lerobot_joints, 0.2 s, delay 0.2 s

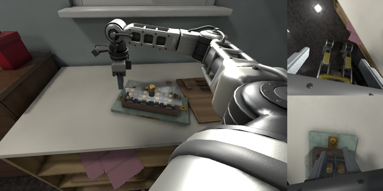R joints 83 59 -78 96 -93 93 -14, 473 -306 103, 4 3 -100, 77 -64 1, 34. L joints 148 26 -111 90 141 -99 59, 361 100 379, 0 0 -100, 0 -100 0, 110. Torso joints 296. Base. Head -46 42. Camera 100 -59 426, 52 -54 -67, -72 -70 0
{"right_j1.pos": 82.7, "right_j2.pos": 58.9, "right_j3.pos": -78.0, "right_j4.pos": 95.7, "right_j5.pos": -93.2, "right_j6.pos": 92.8, "right_j7.pos": -13.8, "right_grip.pos": 31, "left_j1.pos": 147.8, "left_j2.pos": 25.7, "left_j3.pos": -110.7, "left_j4.pos": 90.4, "left_j5.pos": 140.6, "left_j6.pos": -98.5, "left_j7.pos": 58.9, "left_grip.pos": 100, "t1.pos": 296.1, "forward.pos": 0.0, "left.pos": 0.0, "turn_left.pos": 0.0, "pan.pos": -45.9, "tilt.pos": 41.9}

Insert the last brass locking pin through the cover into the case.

{"right_j1.pos": 79.1, "right_j2.pos": 73.9, "right_j3.pos": -77.4, "right_j4.pos": 90.8, "right_j5.pos": -92.9, "right_j6.pos": 91.8, "right_j7.pos": -34.5, "right_grip.pos": 31, "left_j1.pos": 147.9, "left_j2.pos": 25.0, "left_j3.pos": -110.5, "left_j4.pos": 90.2, "left_j5.pos": 140.7, "left_j6.pos": -98.6, "left_j7.pos": 59.2, "left_grip.pos": 100, "t1.pos": 295.7, "forward.pos": 0.0, "left.pos": 0.0, "turn_left.pos": 0.0, "pan.pos": -45.9, "tilt.pos": 41.9}
